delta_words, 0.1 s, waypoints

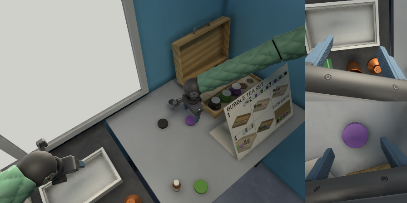R 114 886 602, 0 100 0, -48 0 88, 86. L -365 672 252, -10 94 33, 96 0 29, 81. Base. Camera 955, -8 78 62, 99 10 0

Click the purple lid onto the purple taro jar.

R left 3 down 3 near 1 L right 0 tipaway 0 B500500500
